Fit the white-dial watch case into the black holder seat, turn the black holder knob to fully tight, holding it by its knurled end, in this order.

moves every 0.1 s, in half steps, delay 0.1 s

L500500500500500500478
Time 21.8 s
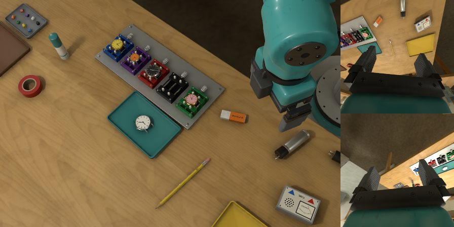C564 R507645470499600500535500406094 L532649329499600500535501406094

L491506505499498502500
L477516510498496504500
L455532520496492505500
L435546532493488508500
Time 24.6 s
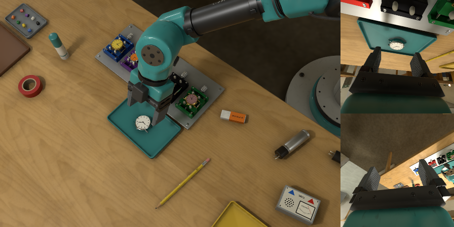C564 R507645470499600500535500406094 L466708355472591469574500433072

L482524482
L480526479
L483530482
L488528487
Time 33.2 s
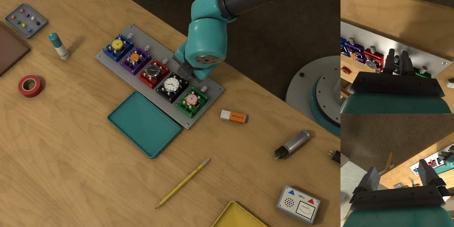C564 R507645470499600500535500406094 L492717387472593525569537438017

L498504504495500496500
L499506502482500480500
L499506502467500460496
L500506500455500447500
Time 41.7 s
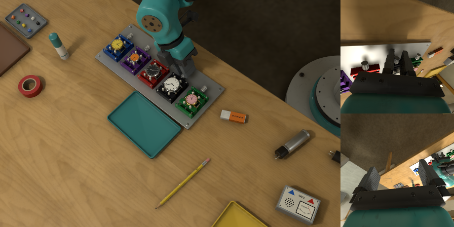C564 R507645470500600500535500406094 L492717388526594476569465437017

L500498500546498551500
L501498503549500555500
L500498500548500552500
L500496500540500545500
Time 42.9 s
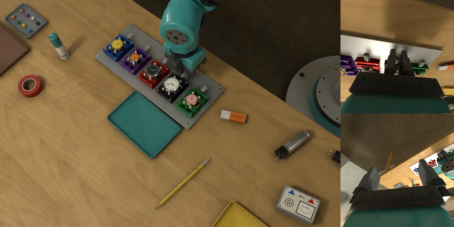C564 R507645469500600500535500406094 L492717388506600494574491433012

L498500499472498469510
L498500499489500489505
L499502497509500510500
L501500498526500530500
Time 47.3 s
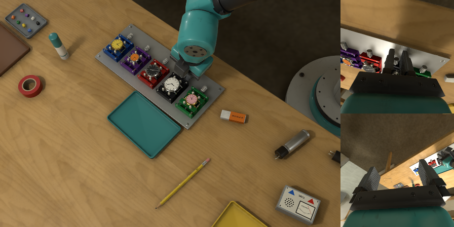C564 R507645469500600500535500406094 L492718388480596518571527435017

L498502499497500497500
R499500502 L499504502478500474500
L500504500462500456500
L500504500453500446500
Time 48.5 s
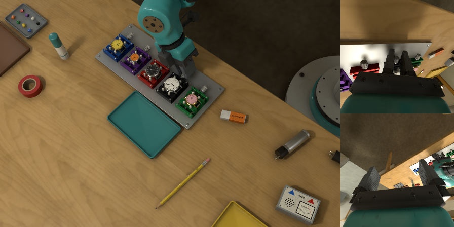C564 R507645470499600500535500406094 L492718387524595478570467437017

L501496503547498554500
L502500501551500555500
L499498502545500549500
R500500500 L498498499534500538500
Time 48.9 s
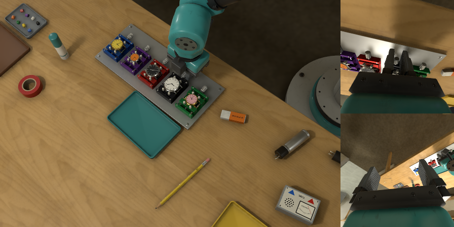C564 R507645469500600500535500406094 L492718388487598512573518434017

L500498500516500519492
L500502500496500494500
R499500502 L499504502475500470500
L500506500459500453500
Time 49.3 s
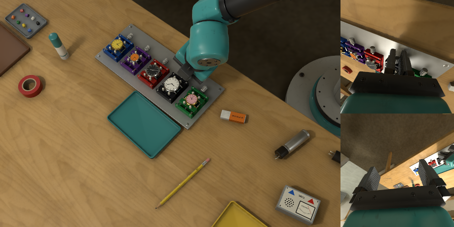C564 R507645469499600500535500406094 L492717387473593524569536437012

L500506500453500446500
L500504500452498444500
L500504500454498449497
L500504500463500459504
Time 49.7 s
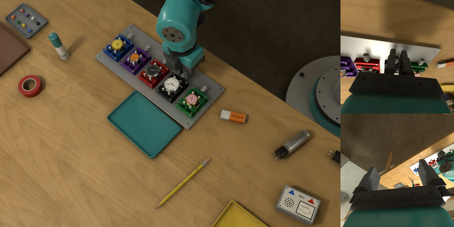C564 R507645469499600500535500406094 L492717388510599491574486434012

L500502500475500472500
L501502498488498487500
hold
hold
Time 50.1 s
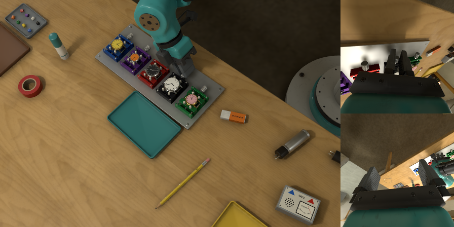C564 R507645469499600500535500406094 L492717388531591472567458439012

R500500500 L501502498507498509510
L501504498520498521505
L500502500532500537500
L499500502543500548500
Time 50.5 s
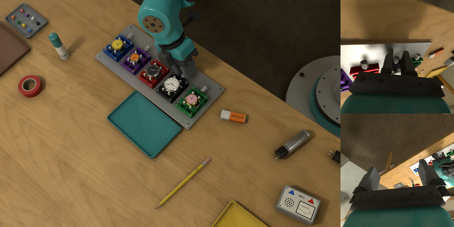C564 R507645470500600500535500406094 L492718387524595478570467437018

L499496502549498555500
L499500502551500555500
L502498501545500549500
L501498498532500537500
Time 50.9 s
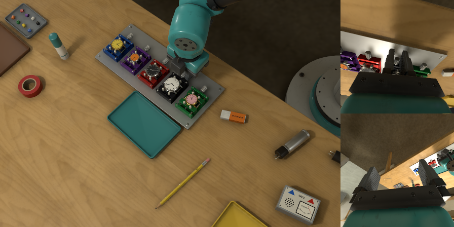C564 R507645470500600500535500406094 L492718388487598512573518434017

L498498499515500517492
L498500499496500494500
L499502502476500473500
L500504500460500455500
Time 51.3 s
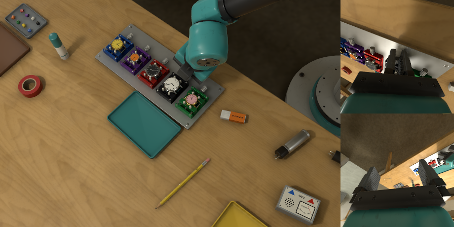C564 R507645470499600500535500406094 L492717388474594524570535437012

L500504500451500445500
L500502500452498444500
L500502500454498449504
L500500500465500460500
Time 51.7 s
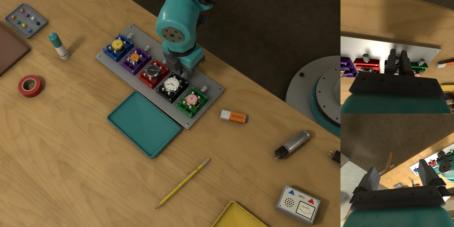C564 R507645469499600500535500406094 L492717388510599491573486434012

L500500500476500475510
L500500500496500498505
L498500499516498519500
L499500497534498538500
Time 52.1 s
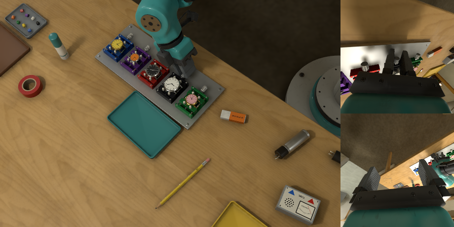C564 R507645470500600500535500406094 L492718388528592474568462438017

L500500500543500548500
L501498503547500554500
L501500503551500555500
L500498500545500549500
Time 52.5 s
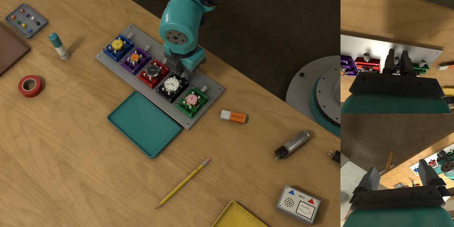C564 R507645470500600500535500406094 L492718388496600503574505433017

L498498499532500537492
L500500500513500516500
L500502500492500493500
L500502500474500470500
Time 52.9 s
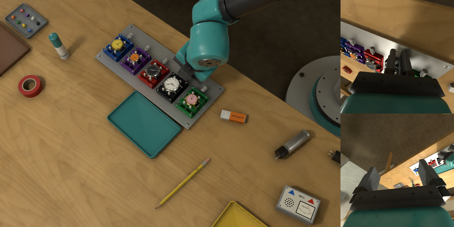C564 R507645470500600500535500406094 L492718388471592525569538438012

L500502500459500453500
L500502500453500446497
L500502500453498446497
L498500499458498450504
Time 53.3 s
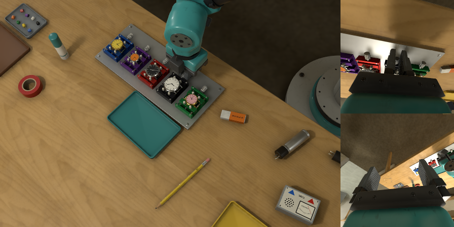C564 R507645470499600500535500406094 L492718388501600498574498433012

L498500499465500460500
L498500499479500476510
L498500499498500499505
L498502499516500519500
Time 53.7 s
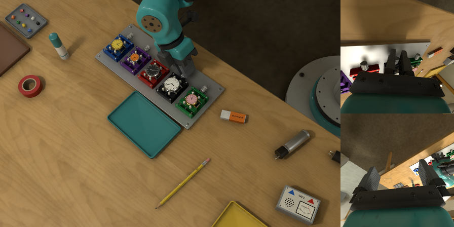C564 R507645469499600500535500406094 L492717388530592474568460438013

L498502499532500537500
L500502500543500548500
L502498501549500555500
L499498502547498554500
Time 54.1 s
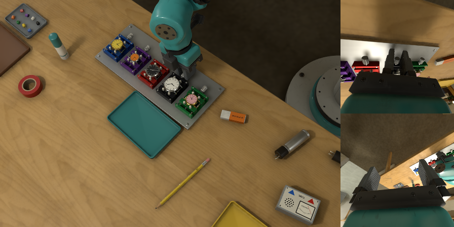C564 R507645470500600500535500406094 L492718388507600494574491433017

L500498500535498540500
L500500500522500526492
L498500499505500504500
L500502500489500485500
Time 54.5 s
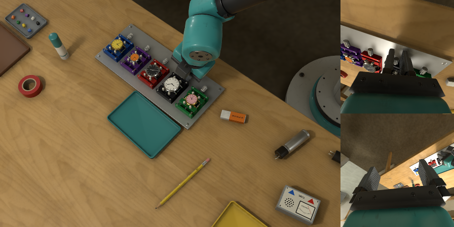C564 R507645470500600500535500406094 L492718388477595520571531436016

L500504500472500467500
L501504498460500455500
L501504498457500452496
L501502498459498453500
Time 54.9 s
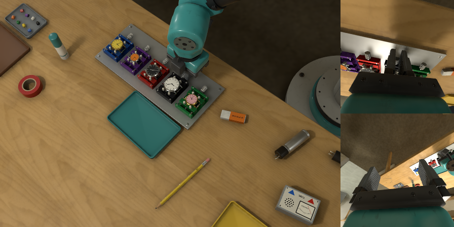C564 R507645470499600500535500406094 L492718388498600502574503433012

L500500500469498466500
L498500499482498480510
L498500499503498503505
L498502499522500526500
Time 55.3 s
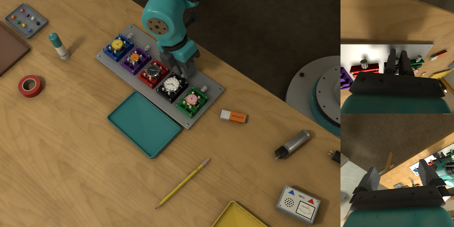C564 R507645469499600500535500406094 L492718387523595479570469436015

L500502500536500543500
R500500500 L499502502546500551500
L500498500543500548500
L500496500535500540492
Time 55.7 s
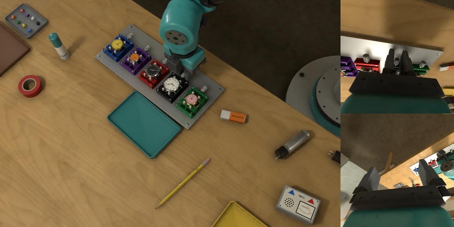C564 R507645470500600500535500406094 L492718388497600503574504433017

L500498500522498526500
hold
L500500500495500491500
L500500500481500477496
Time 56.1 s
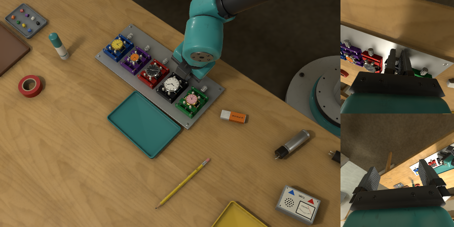C564 R507645470500600500535500406094 L492718388477595520571530436012

L500500500469498464500
L501500498459498453500
L500500500459500453500
L500500500466500462500
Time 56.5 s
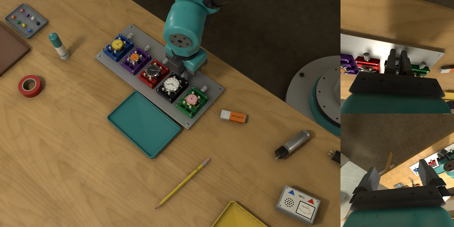C564 R507645470499600500535500406094 L492718388502600498574497433012

L500498500479498476500
L500498500489498489500
hold
hold
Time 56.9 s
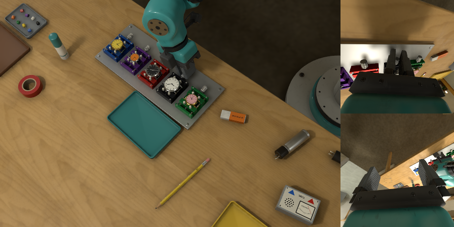C564 R507645469499600500535500406094 L492718387522596480571471436012

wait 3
L498498499
hold
hold
L497498501512498513510
L497498501524498527505
L499500502535500540500
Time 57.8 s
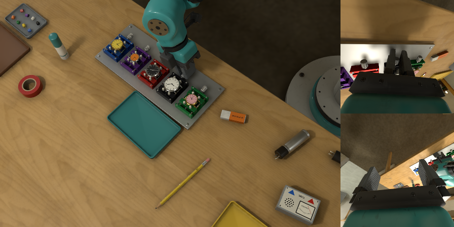C564 R507645469500600500535500406094 L492718388519597483572475435017

L499500502544500551500
L501498498543500548500
L500498500534500538492
L498498499519498523500
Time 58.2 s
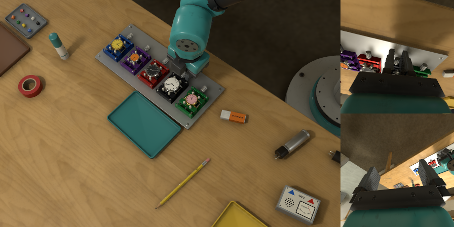C564 R507645469500600500535500406094 L492718388487598512573518434017

hold
L500498500493500491500
L500500500479500476497
L500500500468500463504
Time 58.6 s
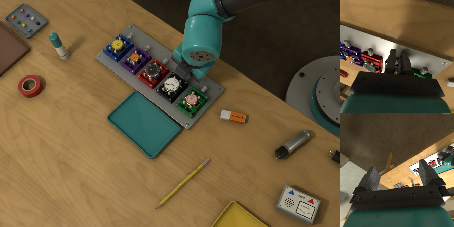C564 R507645470500600500535500406094 L492718388480596518571527435012

R500500500 L500500500459500453500
L500500500459498453500
L500498500466498462500
L500498500479498476500
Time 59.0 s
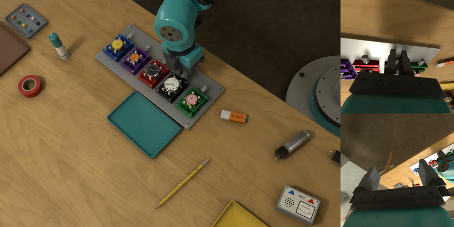C564 R507645470499600500535500406094 L492718388512599489573484434012

hold
hold
R500500500 L500498500498498499510
L500498500498498499505
